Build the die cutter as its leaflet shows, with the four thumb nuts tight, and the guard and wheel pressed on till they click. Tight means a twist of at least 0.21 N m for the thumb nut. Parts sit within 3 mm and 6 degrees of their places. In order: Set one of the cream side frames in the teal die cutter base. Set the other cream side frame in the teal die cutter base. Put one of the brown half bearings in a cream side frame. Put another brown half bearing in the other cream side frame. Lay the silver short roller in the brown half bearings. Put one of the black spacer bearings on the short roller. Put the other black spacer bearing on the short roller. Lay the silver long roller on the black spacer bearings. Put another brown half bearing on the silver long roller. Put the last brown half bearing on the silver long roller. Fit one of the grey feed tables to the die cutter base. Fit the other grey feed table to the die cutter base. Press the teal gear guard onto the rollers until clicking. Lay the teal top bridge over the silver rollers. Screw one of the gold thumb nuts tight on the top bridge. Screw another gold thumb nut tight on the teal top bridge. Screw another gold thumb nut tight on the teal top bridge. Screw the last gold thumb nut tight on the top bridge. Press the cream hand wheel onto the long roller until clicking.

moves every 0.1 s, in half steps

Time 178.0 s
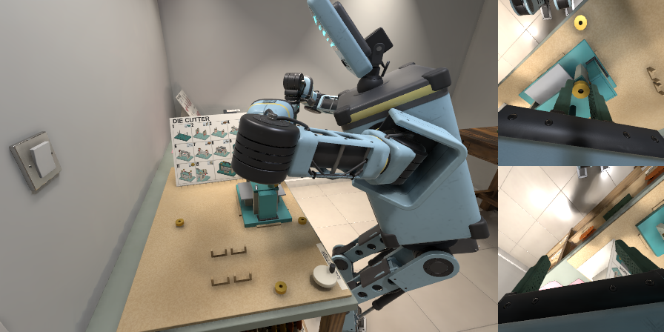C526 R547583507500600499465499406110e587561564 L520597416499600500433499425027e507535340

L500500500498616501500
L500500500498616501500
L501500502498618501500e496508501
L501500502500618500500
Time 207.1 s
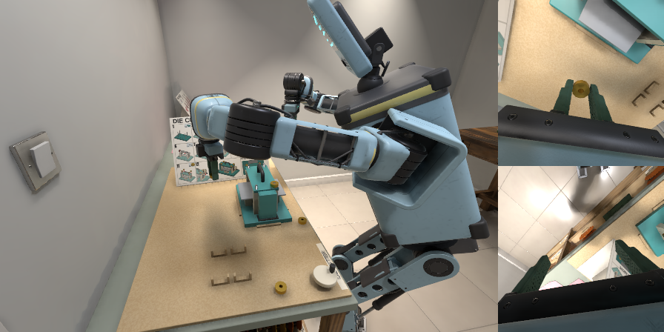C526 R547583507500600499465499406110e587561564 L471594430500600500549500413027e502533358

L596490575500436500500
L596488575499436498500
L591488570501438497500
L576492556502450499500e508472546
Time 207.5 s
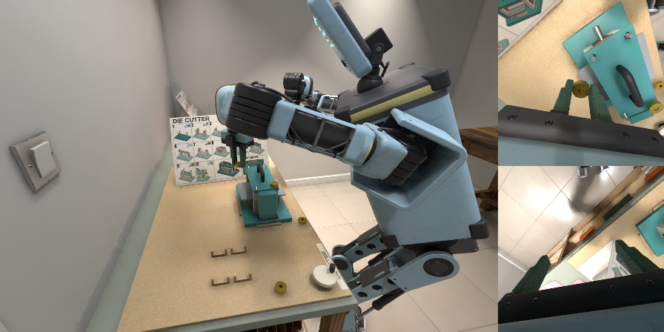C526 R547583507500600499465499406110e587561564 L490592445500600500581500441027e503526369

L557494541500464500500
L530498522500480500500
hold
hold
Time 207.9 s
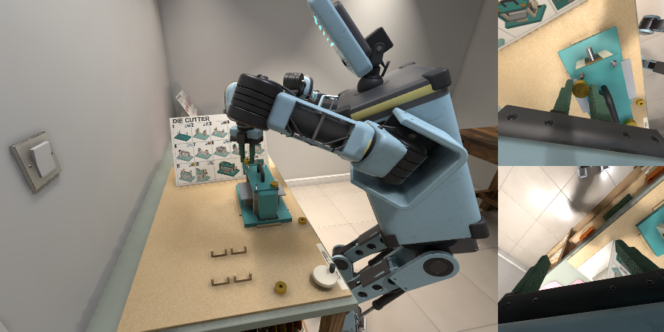C526 R547583507500600499465499406110e587561564 L498592450500600500590500456027e504523374

hold
L501500502500498500500
L502502506500488500500
L503506510500476500500
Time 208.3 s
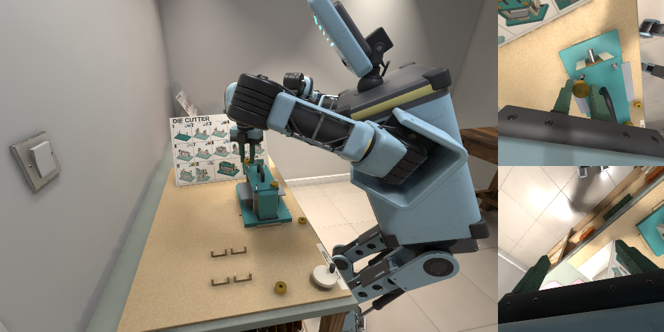C526 R547583507500600499465499406110e587561564 L498592451500600500592500462027e504523374

L505506511498472501500
L505506511497476499500
L502506506500486500500
L500504500
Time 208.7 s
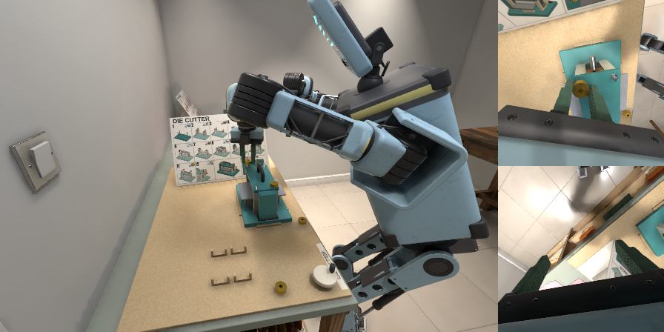C526 R547583507500600499465499406110e587561564 L499594453500600499597500476027e504523377

L499500498500500500500
L500500500
L501504502
L500504500
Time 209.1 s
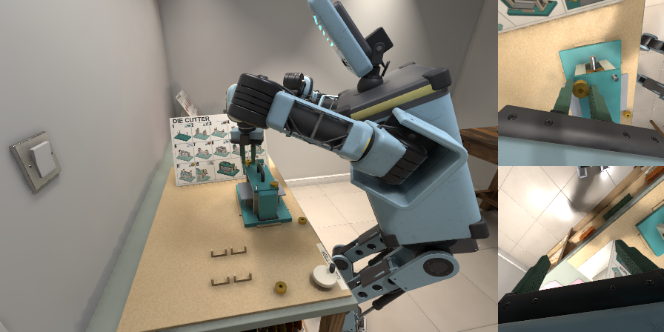C526 R547583507500600499465499406110e587561564 L499594453500600499597499476027e504523377

hold
L500502500
L500504500
hold
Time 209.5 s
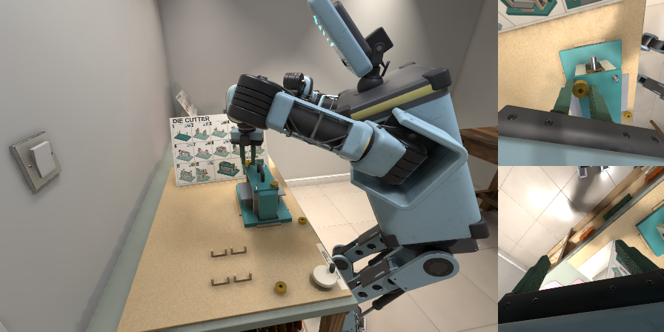C526 R547583507500600499465499406110e587561564 L499594453500600499597499476027e504523377

L500502500
L500502500
hold
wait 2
L502502499
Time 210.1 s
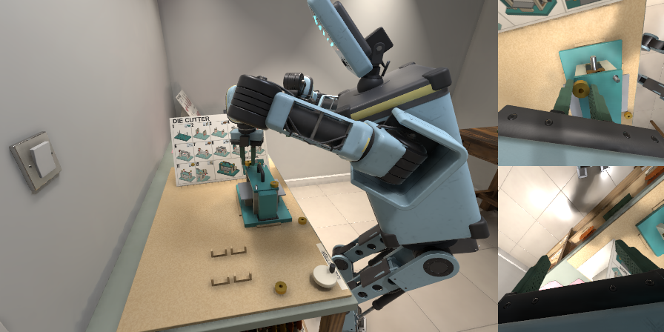C526 R547583507500600499465499406110e587561564 L499595453500600499597499476027e504524377

L502504499
L500504500
hold
L500502500
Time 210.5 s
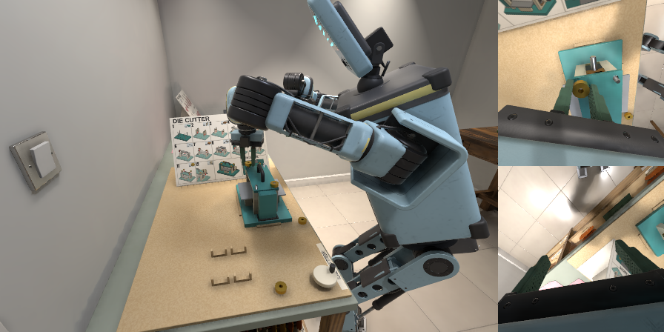C526 R547583507500600499465499406110e587561564 L499596453500600499597499476027e504524377

L500502500
L500502500
hold
hold
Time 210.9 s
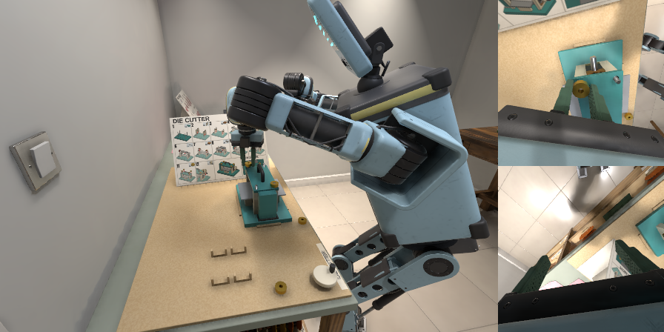C526 R547583507500600499465499406110e587561564 L499596453500600499597499476027e504524377

L500502500500546500500
L500504500500592500500
L500504500500606500500e493520498
L500502500499608498500
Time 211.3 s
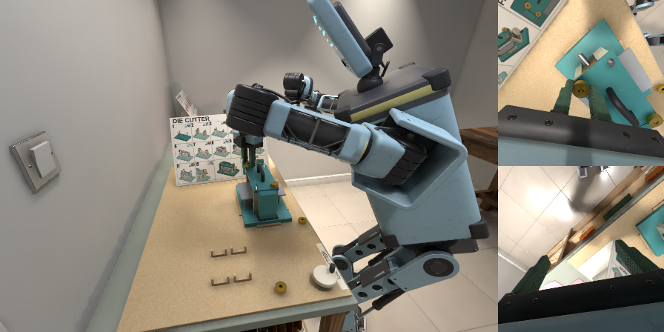C526 R547583507500600499465499406110e587561564 L499597453500600499562499422027e502528377

L500502500499608498500
L500502500501608497500e494518494
L500502500501608497500
L500502500500608500500
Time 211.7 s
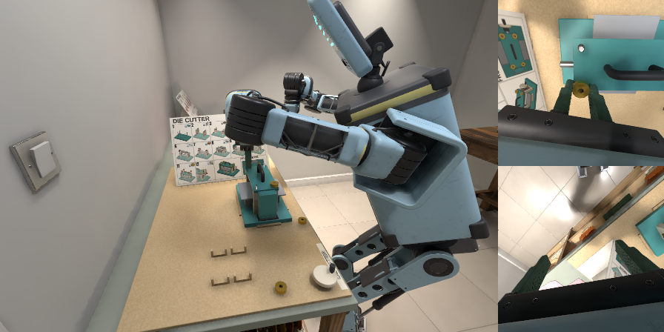C526 R547583507500600499465499406110e587561564 L499597453501600499494499400027e501532376

L500502500500608500500e496514495
L499502498500608500500
L499502498500608500500e497512497
L499502498499608498500
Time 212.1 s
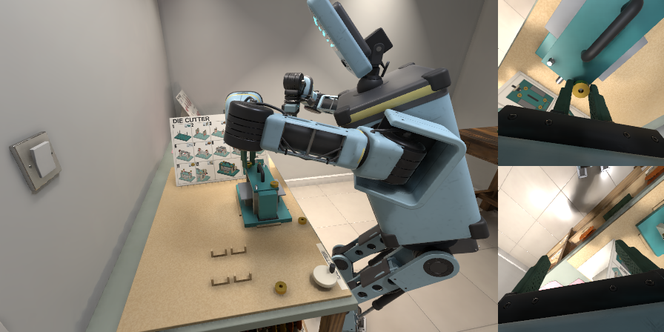C526 R547583507500600499465499406110e587561564 L499597452500600499416499445027e500535375

L499502498499608498500
L499502498499608498500e497514497
L499502498499608498500
L499502498499608498500e498510501
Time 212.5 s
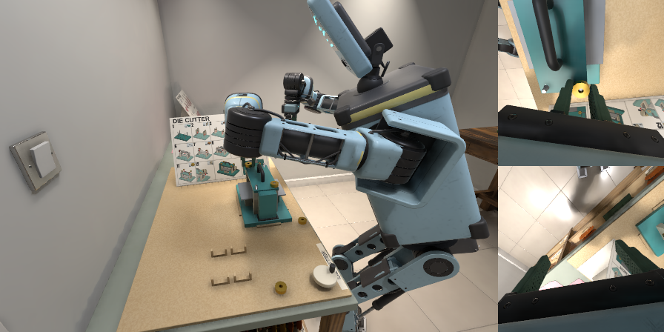C526 R547583507500600499465499406110e587561564 L499597452500600499403500525027e499539375

L499502498499608498500
L499502498502608499500
L499502498501608497500e498510501
L499502498499608498500
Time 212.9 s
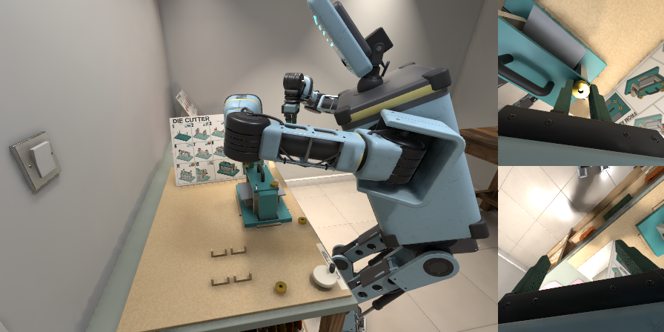C526 R547583507500600499465499406110e587561564 L499597452501600499453501588027e499541375

L499502498500610500500
L499502498500608500500e499508503
L501502497500608500500
L501502497500608500500
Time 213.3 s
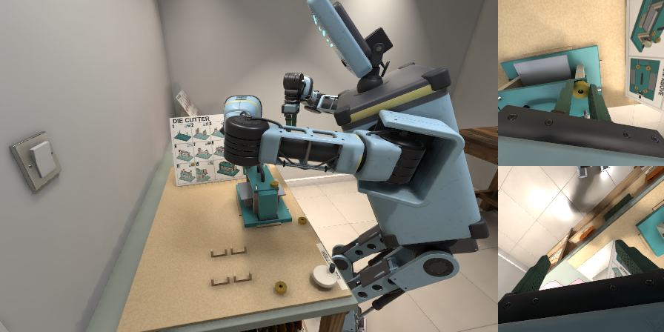C526 R547583507500600499465499406110e587561564 L498597453500600500524500597025e498543375

L501502497499608498500e499506504
L501502497499608498500
L501502496500608500500
L501502496499600498500e499504498
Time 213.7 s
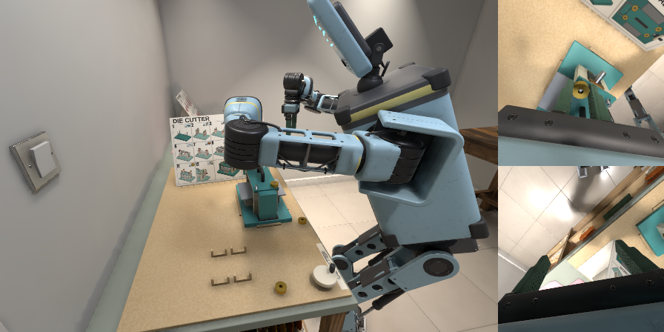C526 R547583507500600499465499406110e587561564 L499597453500600500592500539025e498546375

L499502496499562498500
hold
hold
L499502496498500501500
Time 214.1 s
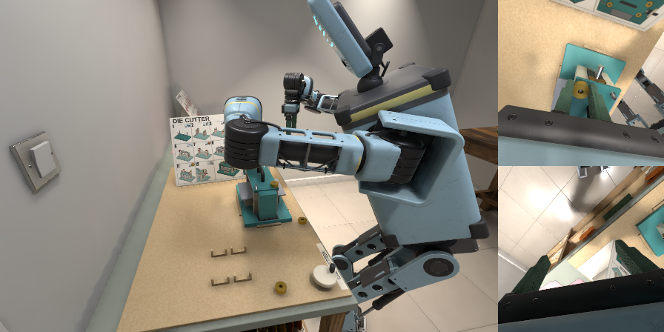C526 R547583507500600499465499406110e587561564 L499597453500600499598500522025e498545375

hold
L499500498500500500500
hold
hold
hold
L500500500500500500500
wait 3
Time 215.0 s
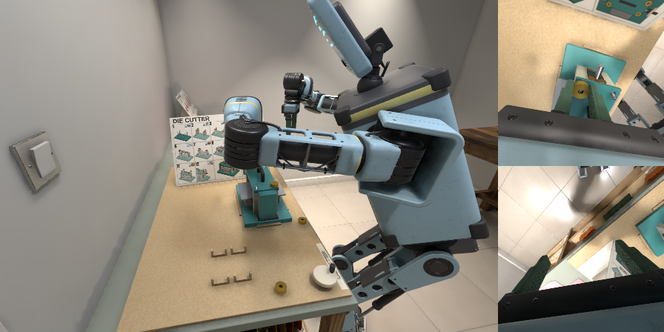C526 R547583507500600499465499406110e587561564 L499597453500600499598500521025e498545375

L499500498500492500515
L499500498498454501510
L499500496498412501500
L499500498500392500500e501488497
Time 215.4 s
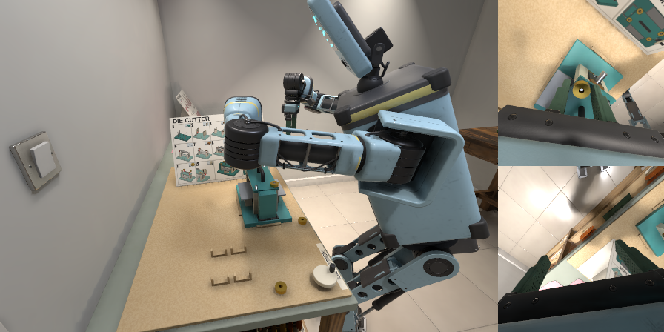C526 R547583507500600499465499406110e587561564 L499597453500600499578500562035e498545375

L499502498500386500500
L500500500501384502500
L500500500501384502500e501490497
L502500499500384500500
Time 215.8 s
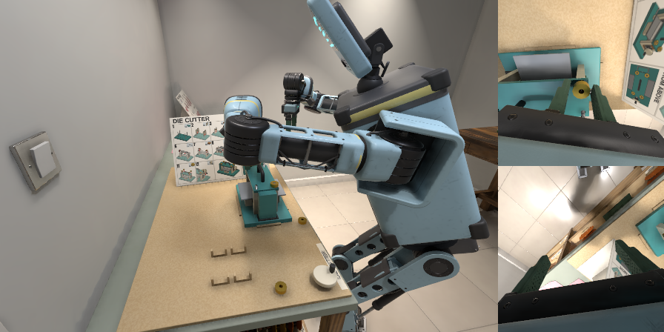C526 R547583507500600499465499406110e587561564 L499597452500600499501501600035e499543375

L502500499500384500500e502488499
L500500500498384501500
L500500500498384501500e503486501
L500500500500384500500
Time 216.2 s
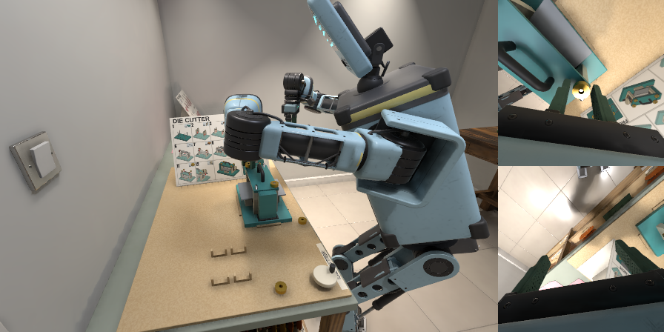C526 R547583507500600499465499406110e587561564 L499597452500600499431501572035e499540375

L500498500500384500500e502488499
L500500500500382500500
L501500502498384501500e501484504
L500500500498386501500
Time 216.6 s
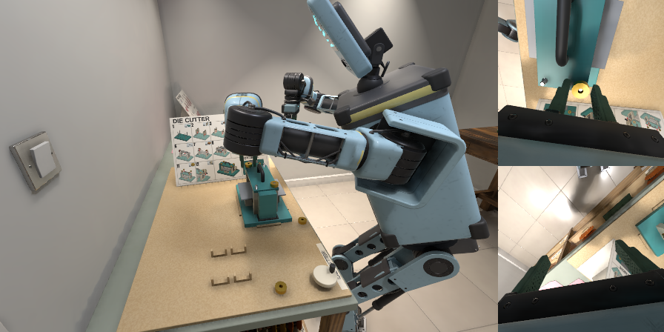C526 R547583507500600499465499406110e587561564 L499597452500600499402500480035e500538375

L500500500501382502500e504482501
L500500500501384502500
L501498502500384500500
L500500500500384500500e505482503
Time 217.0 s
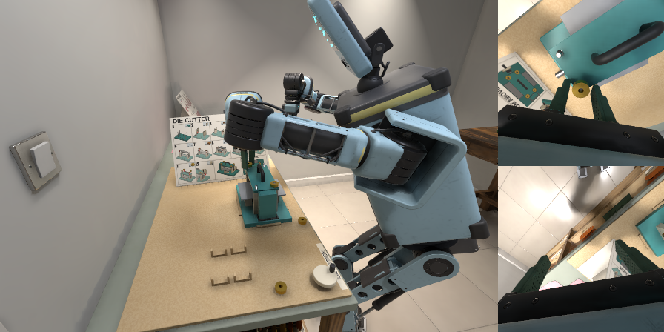C526 R547583507500600499465499406110e587561564 L499597453500600499454499411035e500535375

L500500500500384500500
L500500500500384500500
L500500500500382500500e506480505
L500500500500382500500
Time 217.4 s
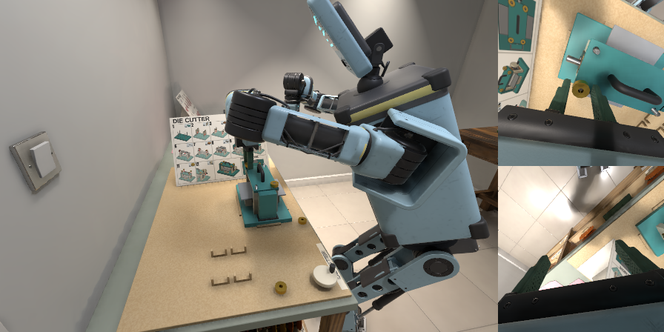C526 R546583507500600499465499406110e587561564 L499597452501600499541499409035e501530376

L500498500498386501478e508478504
L500502500498424501500
L500500500501472502500
hold
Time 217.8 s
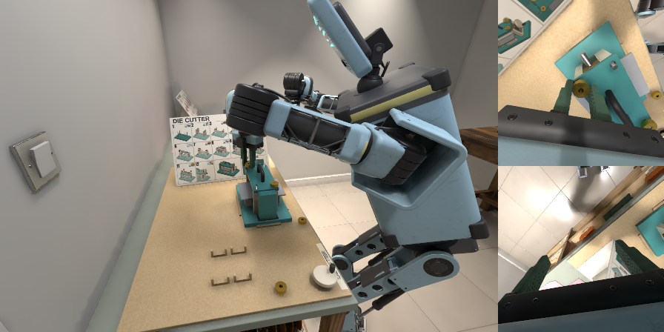C526 R547583507500600499465499406110e587561564 L499597452500600499577499436027e502527376

L500500500500504500500
L500500500500540500500
L500500500500586500500e495514497
L500500500499610498500
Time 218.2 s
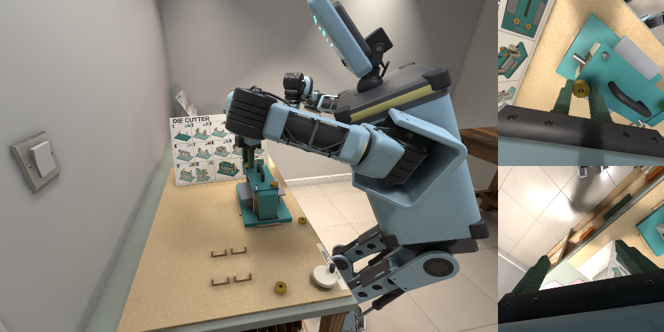C526 R547583507500600499465499406110e587561564 L499597452500600499552499414027e502529376

L500500500501616497500e494518495
L500500500501618497500
L500500500500616500500
L500500500500616500500e496516499
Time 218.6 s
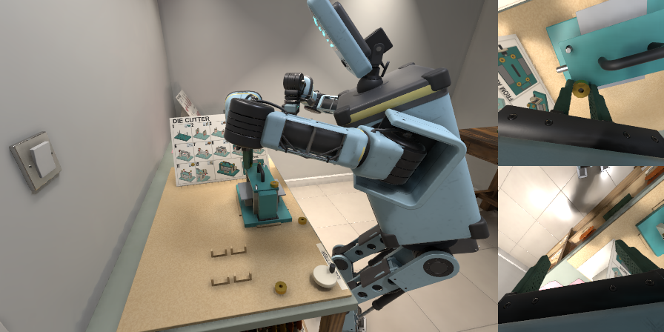C526 R547583507500600499465499406110e587561564 L499597453500600499456499410027e500534376

L500500500500616500500
L499500498500616500500e497512497
L499500498499616498500
L499500498499616498500e497512499
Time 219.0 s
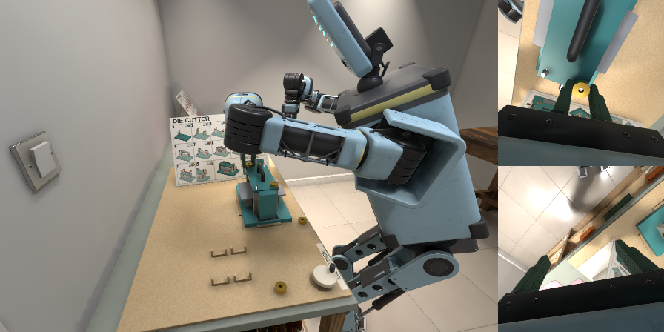C526 R547583507500600499465499406110e587561564 L499597453500600499402500478027e500537375

L499500498499616498500
L499500498499618498500
L499500498499618498500e497512499
L499500498499616498500
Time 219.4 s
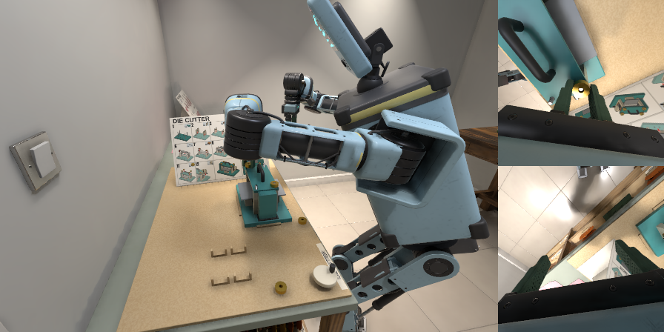C526 R547583507500600499465499406110e587561564 L499597453500600499422501563027e499540375

L499500498499616498500e499508496
L497500499499616498500
L497500499500618500500
L497500499500616500500e499506496
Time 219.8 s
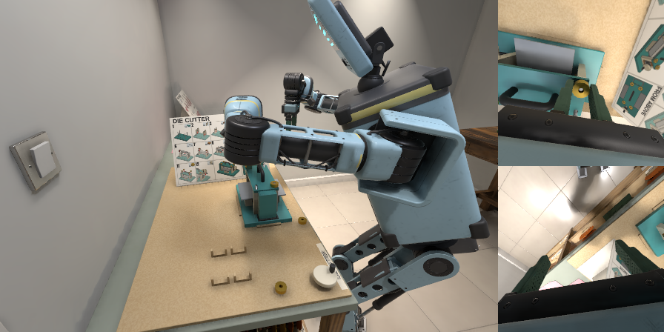C526 R547583507500600499465499406110e587561564 L499597453500600499500501600027e499543375

L497500499500616500500
L497500499500616500500
L497500499499614498500e499510496
L497500499499576498500
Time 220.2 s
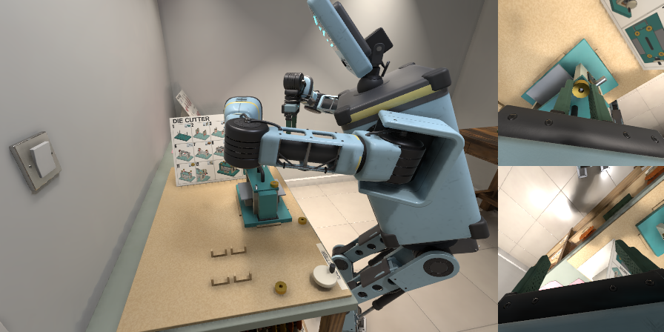C526 R547583507500600499465499406110e587561564 L499597453500600499574501567027e498545375

L497500499500530500500
hold
hold
L500500500500500500500
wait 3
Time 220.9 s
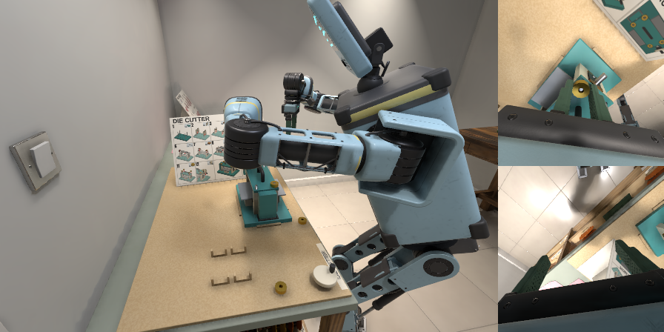C526 R547583507500600499465499406110e587561564 L499597453500600499579501561027e498545375

L497500499500454500515
L497500499500410500508
L500500500501392502500e501490497
L500500500501388502500
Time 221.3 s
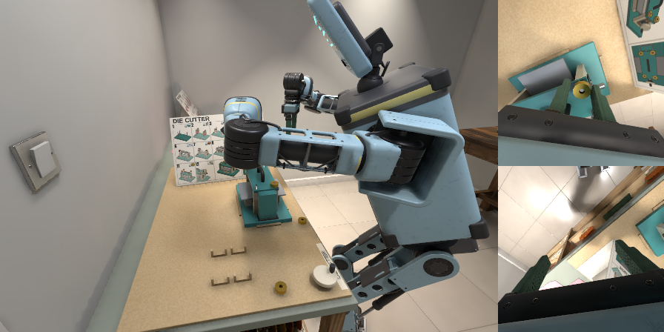C526 R546583507500600499465499406110e587561564 L499597452500600499535501594035e498544375

L500500500500386500500e502486499
L502502499500386500500
L501498502498386501500
L500500500498386501500e502488499
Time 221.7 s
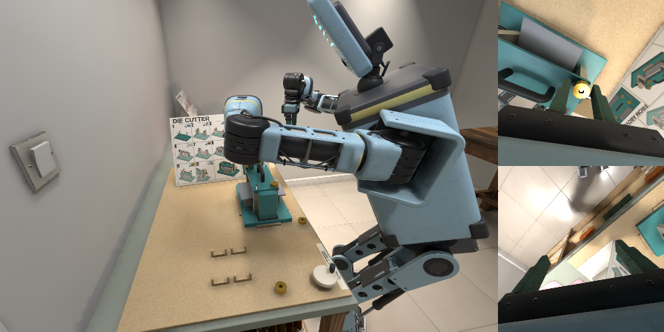C526 R547583507500600499465499406110e587561564 L499597452500600499460501592035e499542375

L500500500501386502500
L500500500501386502500
L500500500500386500500e502488499
L500500500500386500500
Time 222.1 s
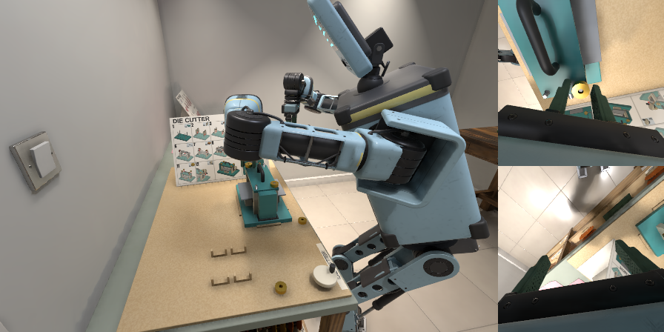C526 R547583507500600499465499406110e587561564 L499597452500600499404500528035e499540375

L500498500500386500500e503486501
L501498502500386500500
L500500500500386500500e501486504
L500502500498386501500
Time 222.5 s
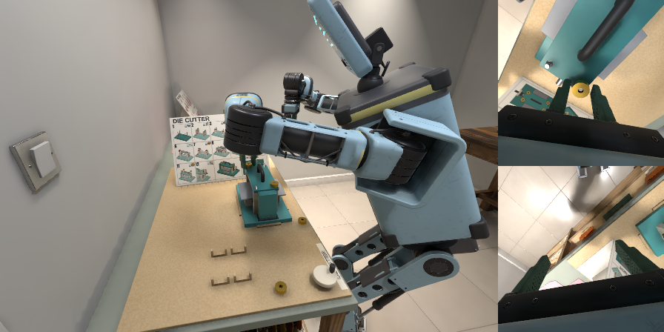C526 R547583507500600499465499406110e587561564 L499597452500600499424500435035e500537375

L500500500498386501500e505482503
L500500500500386500500
L500498500501386502500
L500498500501384502500e505482503
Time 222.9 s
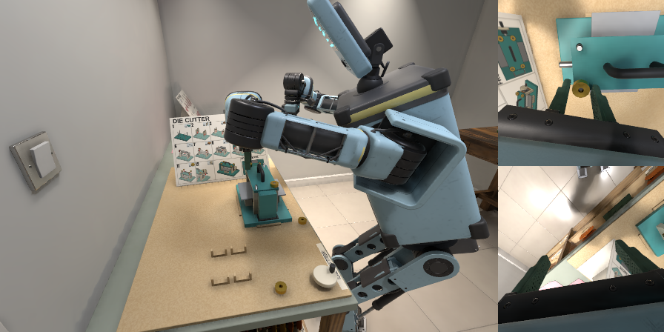C526 R547583507500600499465499406110e587561564 L499597452500600499501499400035e500534376

L502502499500384500500
L500500500500386500500e506478500
L500500500500386500500
L500500500500388500479
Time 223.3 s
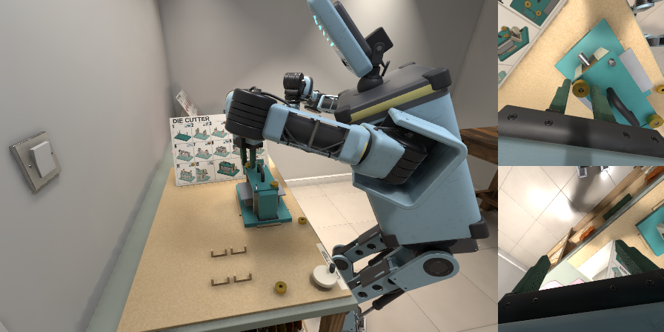C526 R547583507500600499465499406110e587560564 L499597452500600499578499437035e502529376

L500502500500424500500e505486503
hold
L500498500500496500500
L500498500500502500500
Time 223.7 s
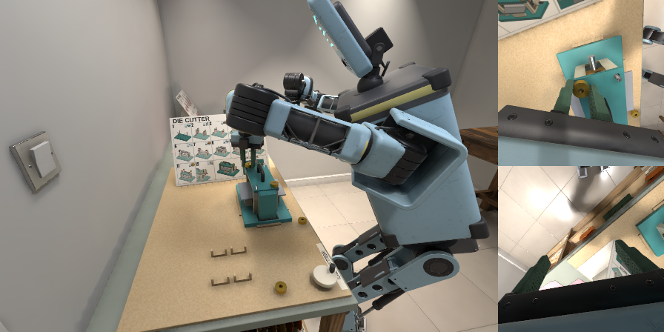C526 R547583507500600499465499406110e587561564 L499597452501600499594499467026e502527376

L500498500500540500500
L500498500500588500500
L500500500500612500500e495516497
L500500500500614500500
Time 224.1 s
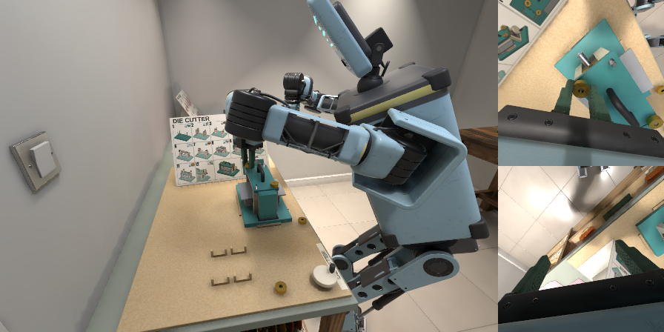C526 R546583507500600499465499406110e587561564 L499597452500600499563499422025e502530376

L500500500500616500500
L500500500501618497500e495516497
L500500500499616498500
L500500500500616500500
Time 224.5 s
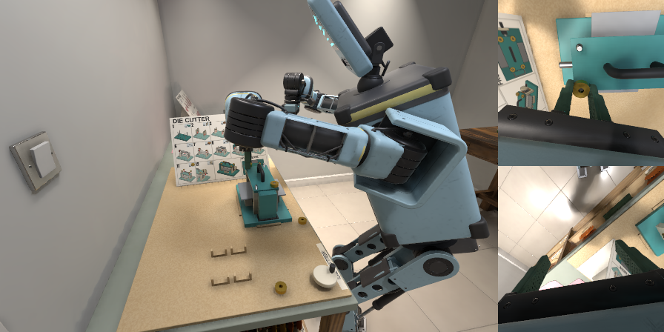C526 R546583507500600499465499406110e587560564 L499597453500600499490499401025e500534376

L499500498501616497500e497514497
L499500498499616498500
L499500498500616500500
L499500498500616500500e497512499
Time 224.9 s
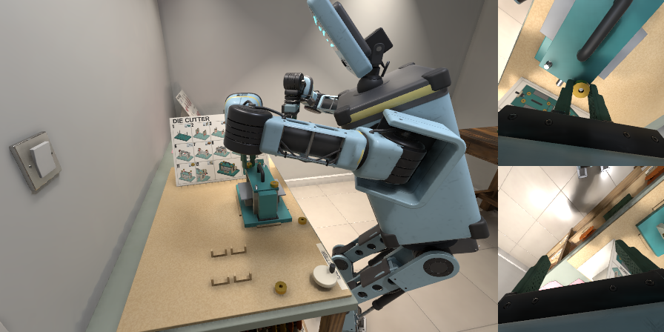C526 R547583507500600499465499406110e587561564 L499597453500600499416500445025e499538375

L499500498499616498500
L499500498499616498500
L499500498499616498500e498510501
L499500498499616498500
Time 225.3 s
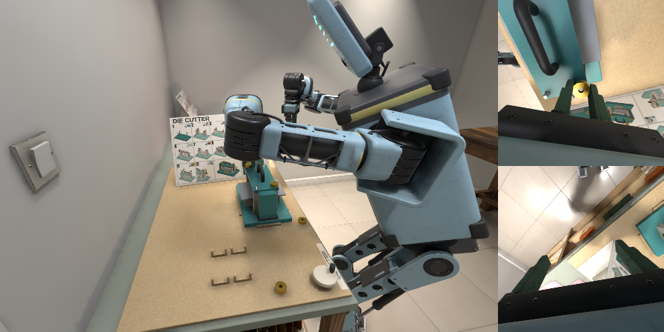C526 R547583507500600499465499406110e587561564 L499597453500600499405500531025e499541375

L499500498499616498500
L499500498499616498500e499508496
L497500499499618498500
L497500499499618498500
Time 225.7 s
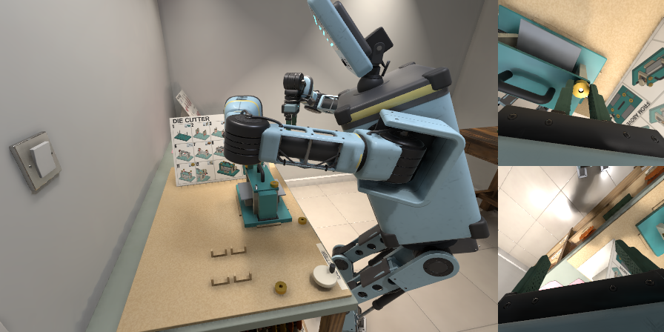C526 R547583507500600499465499406110e587561564 L499597453500600499475501597025e499543375

L497500499500616500500e499508496
L497500499500612500500
L497500499500576500500
L497500499500530500500
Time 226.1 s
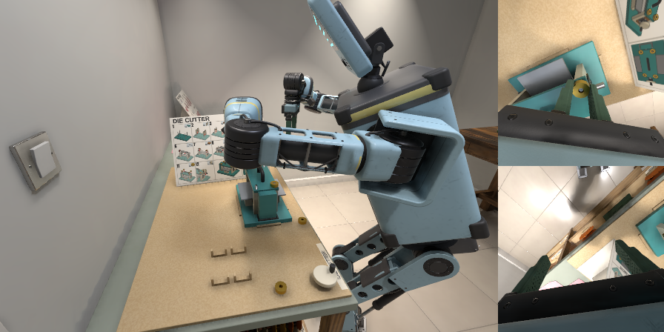C526 R547583507500600499465499406110e587561564 L499597453500600499549501587025e498545375

hold
hold
L500500500500500500500
hold
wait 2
